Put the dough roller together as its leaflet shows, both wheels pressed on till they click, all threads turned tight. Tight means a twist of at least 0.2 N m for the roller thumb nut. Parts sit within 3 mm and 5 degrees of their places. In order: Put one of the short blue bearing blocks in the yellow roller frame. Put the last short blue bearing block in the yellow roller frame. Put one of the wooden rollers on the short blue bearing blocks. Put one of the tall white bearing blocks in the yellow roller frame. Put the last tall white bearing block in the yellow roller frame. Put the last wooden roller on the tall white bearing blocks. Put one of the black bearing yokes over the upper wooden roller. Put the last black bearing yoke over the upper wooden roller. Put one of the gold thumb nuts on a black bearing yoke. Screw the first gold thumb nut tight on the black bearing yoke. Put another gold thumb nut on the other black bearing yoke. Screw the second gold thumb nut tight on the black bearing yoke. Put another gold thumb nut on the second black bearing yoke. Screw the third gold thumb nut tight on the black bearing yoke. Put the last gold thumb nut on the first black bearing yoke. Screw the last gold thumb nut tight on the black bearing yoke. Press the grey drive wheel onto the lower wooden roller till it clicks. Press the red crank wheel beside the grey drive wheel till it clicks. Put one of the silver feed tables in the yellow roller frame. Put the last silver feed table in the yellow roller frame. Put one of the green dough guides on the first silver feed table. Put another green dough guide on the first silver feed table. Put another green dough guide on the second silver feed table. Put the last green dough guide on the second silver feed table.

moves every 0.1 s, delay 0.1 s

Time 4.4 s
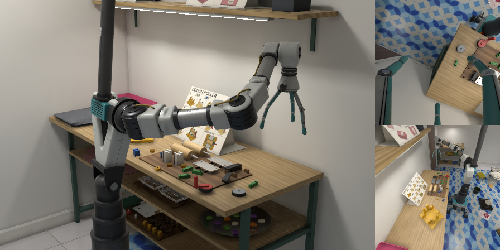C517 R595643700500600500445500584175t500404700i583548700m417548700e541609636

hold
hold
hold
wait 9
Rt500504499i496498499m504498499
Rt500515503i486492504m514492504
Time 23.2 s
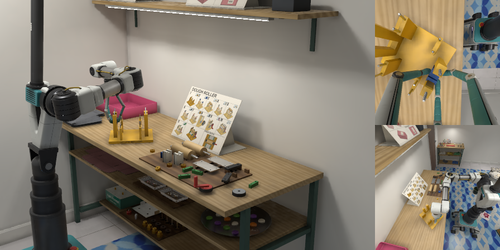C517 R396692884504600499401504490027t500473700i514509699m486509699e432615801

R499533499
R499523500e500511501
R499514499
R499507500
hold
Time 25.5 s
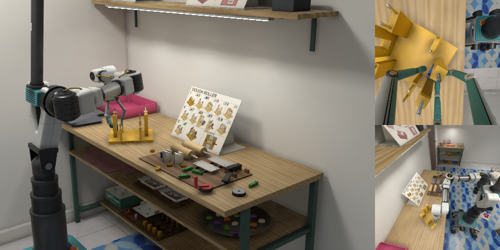C517 R395695884503600499400503492035t500459700i513508700m486509700e432618802

R512432488492511507500t500502500i500498501m501498500e499468493
R523444477491513508500t500502499
R537466464490515509500i499498500
R548485453489516509500m500499500
R556501446487518509500m500499500e542510462
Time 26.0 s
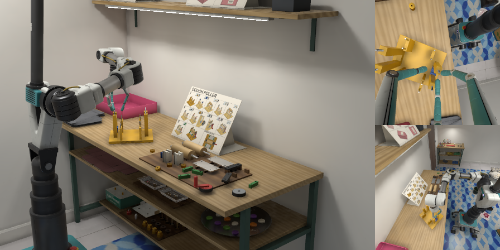C517 R401671878493599490400494508034t500462700i514509700m486508700e434607798

R559510443485519509500e540509459
R559514442483519509500e533500461
R559516441482520509500e530502462
R559516442481519509500e524499465
R560517442481519508500e521502468
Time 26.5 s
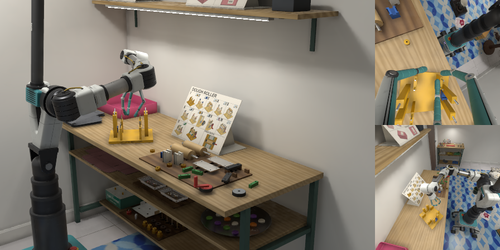C517 R423674855476594475407486534034t500462699i513508700m486508700e450609782

R560517442481518507500e518505473
R559517442481517506500e514503477
R558517442481516505500e512507480
R558517442482514504500e510508484
R554519445484512503500e508510489
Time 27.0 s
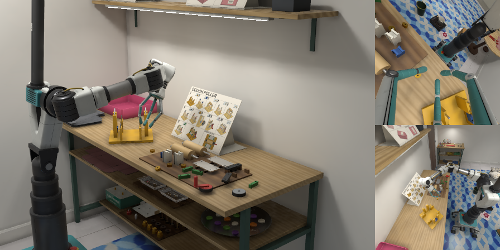C517 R446680831459582460420489559034t500462699i513508700m486508700e457609770

R549523450486510502500e506513494
R535529464488508501500e502518502
R521535477491505501500e500525508
R509536489494503500500e498525511
R503532495e499524510
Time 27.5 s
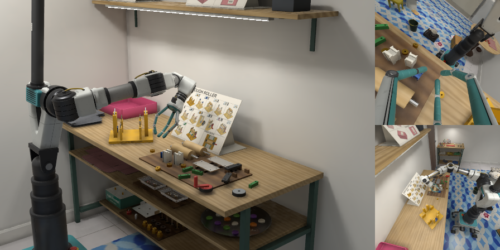C517 R463689813449572453430498571034t500462699i513508700m486508700e460615767

R500522498e499517508
Re499509506
hold
R498501500500500500500
R498500500
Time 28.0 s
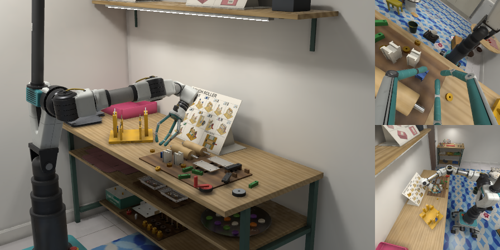C517 R464698812449571451431500572034t500462699i513508700m486508700e459620769

hold
hold
hold
Rt500491500i496497500m505498500
hold
Rt500492500i495497500m505497500
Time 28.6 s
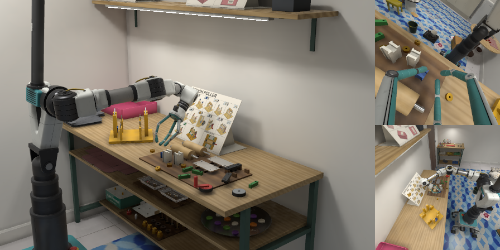C517 R464698812449571451431500572034t500460699i513508700m487507700e459620769

Rt500496500
Rt500498500
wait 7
R499494499
R499490498500500499500
R500487497503501497500
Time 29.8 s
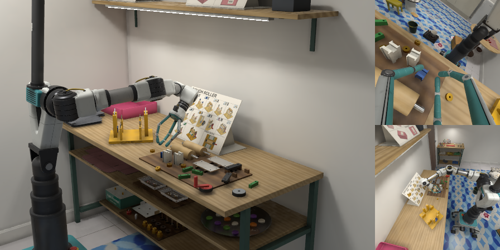C517 R464698812449571451431500572032t500451699i508504700m492504700e459620769

R500488495506502493500
R501490491511503486500
R502491488516504480500
R501492485521505475500e514458423
R500493484524506473500
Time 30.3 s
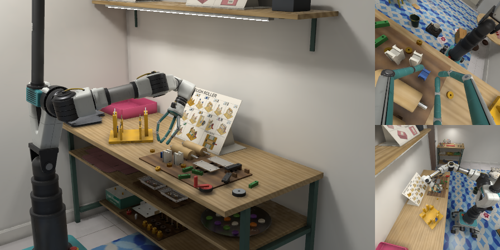C517 R466694810457581459433502574032t500451699i508505700m492504700e463611756

R499495486522506476500
R498498489518505482500
R497505494512503489500
R498510497
R499509499
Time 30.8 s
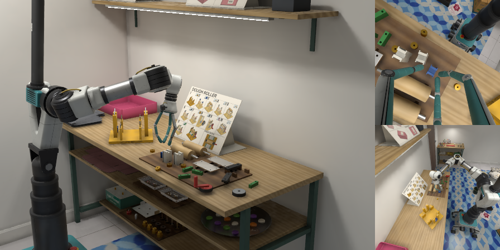C517 R468694807482597485438501579032t500451699i508505700m492504700e466600730

R499506499
hold
hold
hold
Rt500508500i504502500m496503500
hold
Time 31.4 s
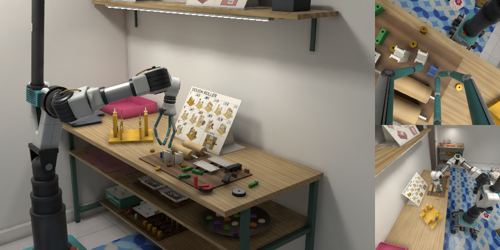C517 R468697806484598488439500579032t500451699i508505700m492504700e466601727

Rt500508500i505503500m495503500
Rt500505500
hold
hold
hold
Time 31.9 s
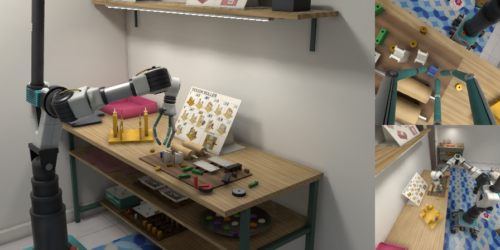C517 R468697806484598488439500579033t500462700i513508700m487508700e466601727

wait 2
R499504500500499499500
R499510500501498499500
R499519500e502507502
R499526499
R498529500500499500500
R498528500
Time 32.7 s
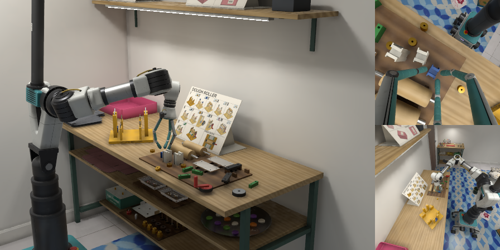C517 R468703806485598488437500578033t500462700i513508700m487508700e467603728

R499522499
R500515498
hold
hold
hold
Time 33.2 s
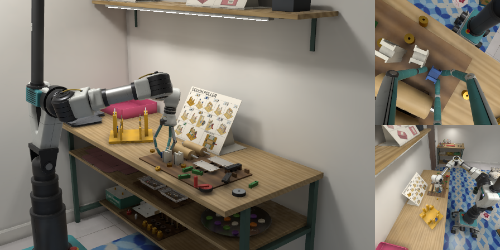C517 R468710806484598488437500578033t500462700i513508700m487508700e468607729

R499500500
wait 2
Rt500506500
hold
Rt500506500
Rt500506500
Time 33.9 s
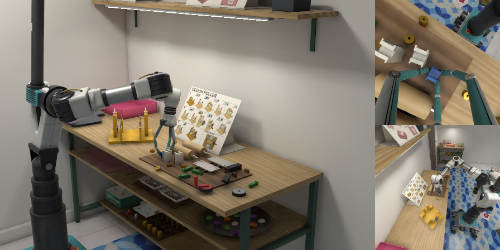C517 R469710806484598488437500578029t500467700i513508700m487508700e468607729

Rt500506500
Rt500506500
Rt500507500i500499500
Rt500507499i500498499m500498499
Rt500509498i501496499m500496499
Rt500510498i501494499m500494499
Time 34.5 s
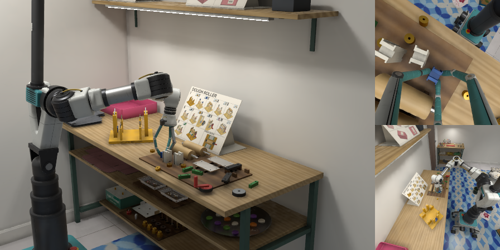C517 R469710806484598488437500578027t500473700i513510700m487510700e468607729

Ri500493499m500493499
Ri500492499m501492499
hold
hold
R499494500
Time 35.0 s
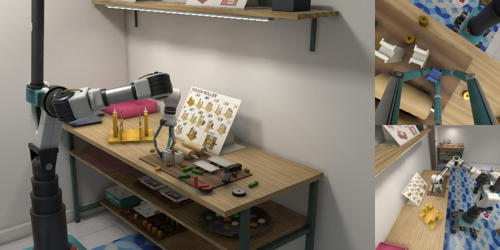C517 R469710806484598488437500578026t500473700i514508699m487509699e468607729

R499488500
R499480500
R498477500e498489496
R498481500
hold
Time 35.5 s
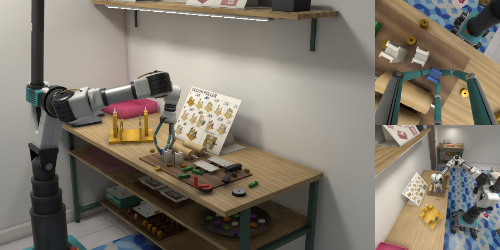C517 R469706806484598488437500578026t500473700i514508699m487508699e467605728

R499495500
hold
hold
hold
hold
R498493500
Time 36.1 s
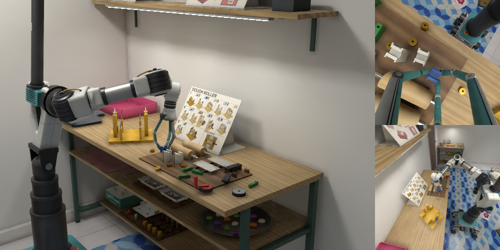C517 R469703806484598488437500578026t500473700i514508699m487508699e467603728

R498487500
R498482501500502500500
R498480503500504500500
R495476515500511500500
R490472528499518500500e495487518
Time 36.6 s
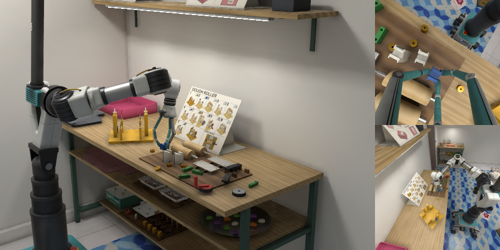C517 R468699806484598488438499579026t500473700i514508699m487508699e466602727

R485470545499529500500e492481533
R481470557499537499500
R479472563499544499500
R478474563499547500500
R479475560500549500500e486483538
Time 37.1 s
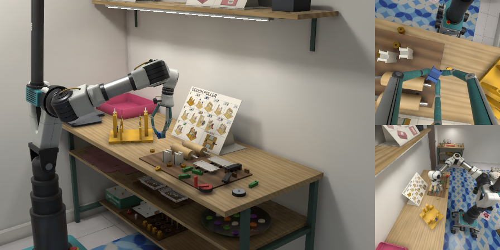C517 R463688823481598494472501596026t500473700i514508699m487508699e463595739

R480477557500549500500e484482535
R480477555500549500500e481479534
R480477555500549501500
R480477555500549501500
R480477556500550501500e474479536
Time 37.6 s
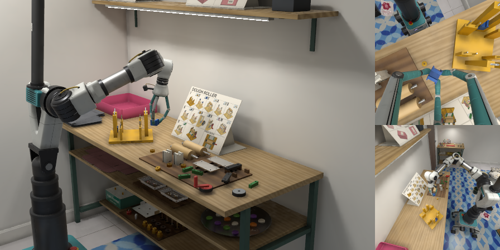C517 R456679846481598505537502593026t500473700i514508699m487508699e457587754

R479477557500550500500
R478476560500549500500
R476476563500548500500
R476476564501545501500e459489550
R478481558501538500500
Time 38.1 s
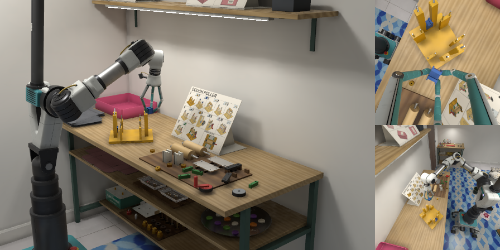C517 R449670870488598515587503550026t500473700i514508699m487508699e444579770

R482489547501529500500
R488504531501520500500e485510525
R493517517501514500500e499515513
R497524507
R498525502
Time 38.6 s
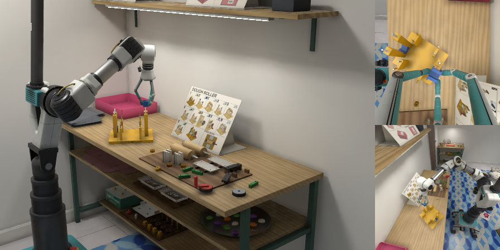C517 R443667888494598519599504512026t500473700i514508699m487508699e434579784

R498519500
R498511500
hold
hold
R498501500
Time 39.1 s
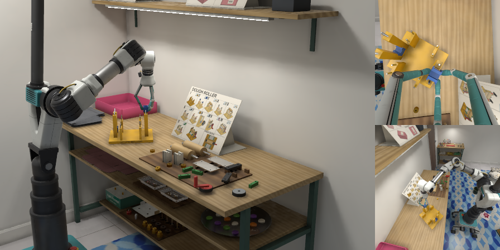C517 R443674888495598520600503509026t500473700i514508699m487508699e435582784

hold
hold
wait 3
R499499500500501500500
hold
hold
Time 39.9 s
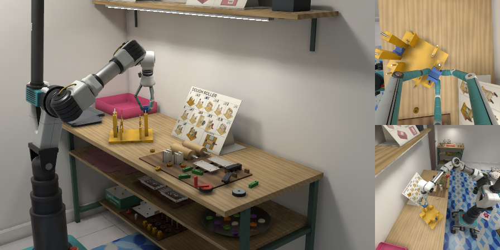C517 R443675888495598520600503508026t500473700i514508699m487508699e436583784

hold
R498501500
R498502500501500501500
R498503500
hold
R498502500
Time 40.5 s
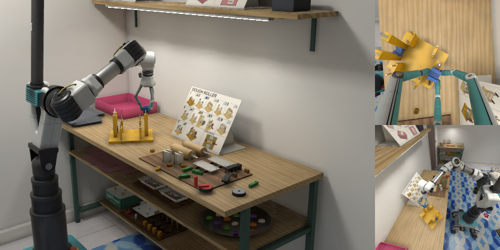C517 R443675888494598521600504508026t500473700i514508699m487508699e436583784

R498502500
R498503500
R499503500
hold
R499501500
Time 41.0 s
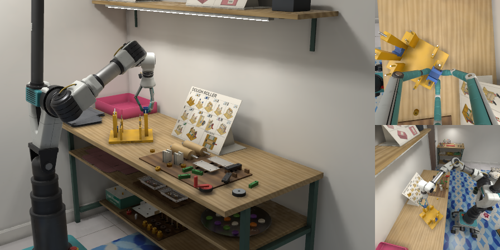C517 R443676888494598521600505508026t500473700i514508699m487508699e436583784

hold
R498500500
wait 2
R498507500
R498515500
R498526500
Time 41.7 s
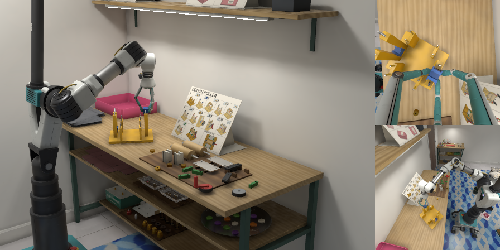C517 R443677888494598521600504508026t500473700i514508699m487508699e437584784

R499534500e503516509
R498540500e503518509
R498543500e502519511
R498542500
R498541500
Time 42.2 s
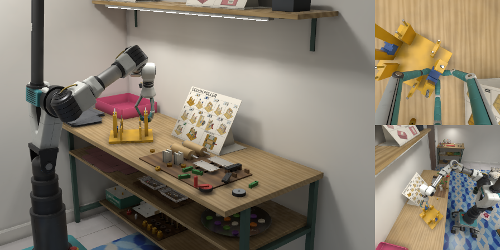C517 R443691888494598521600505508026t500473700i514508699m487508699e438589786

R498533500
R498524500
R498513500
hold
R498503500
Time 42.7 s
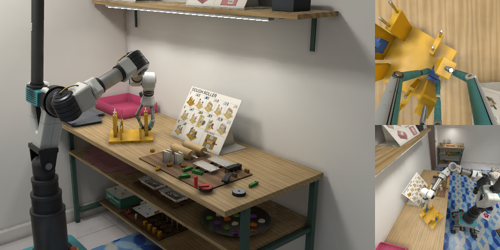C517 R443702888494598521600504508026t500473700i514508699m487509699e439594789

hold
hold
Rt500494500i499499500m499498500
Ri498499500
Rt500494500m499497501
Rt500494500i497498500m498496500
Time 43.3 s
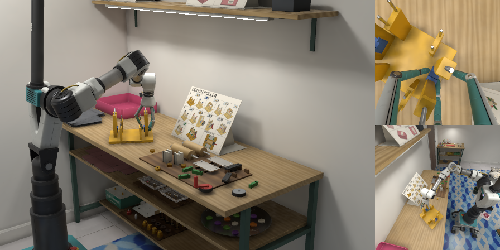C517 R443703888494598521600504508030t500468700i513508700m487509699e439595789

R498500500t500493500i498497500
Rt500493500m499495500
hold
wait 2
R499500500
R500499500
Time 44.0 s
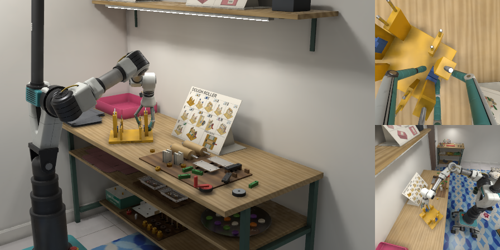C517 R443703889494598521600504508035t500459700i512507700m486508700e439595789

R500492500
R500483500i501501500m500501500
R499466500499499500500i502502499m501502499e496487496
R499450500499498499500m501504499
R500435499498496498500i501501500m501502499
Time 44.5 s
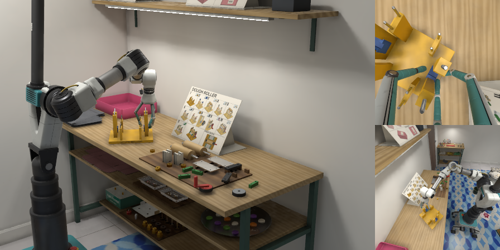C517 R443697889494598521600504509035t500459700i513508699m487508700e439593788

R502428495497494497500t500502500m500499500e493475490
R508433486497492497500t500502499i500499500e497475485
R515446475497491497500t500502499i499499500e504477477
R525468460497490496500e514481467
R533489447496489496500t500501500e521486459
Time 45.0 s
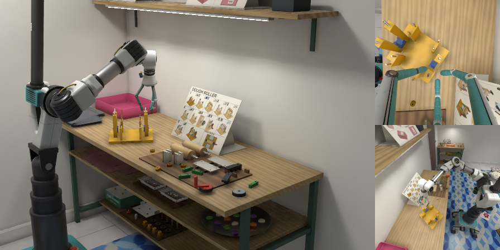C517 R447672884496598518598501518034t500461699i514508699m487508699e437582783

R539505438496488495500e527492454
R542515435496487494500e528496451
R543519433496486494500e527499451
R542521433496486493500e525501451
R542522432496486493500e527508448
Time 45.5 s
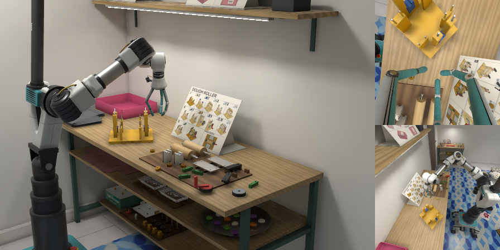C517 R463675859501599513594495534033t500462700i513507700m487508699e446578764

R542522432497486493500e529515444
R542522432497486494500e532526438
R542523432497487494500e529529437
R542523433498488494500e528537435
R541522434498490494500e521533437
